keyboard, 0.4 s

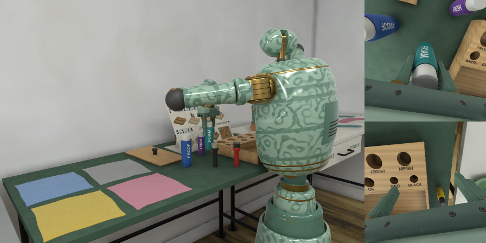R 454 320 1735, 0 100 0, 67 0 74, 110. L 121 305 1413, -1 100 1, 76 0 65, 43. Base. Camera 466, -1 18 98, 100 3 0

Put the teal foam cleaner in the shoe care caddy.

L> d42 r12 w64 x5
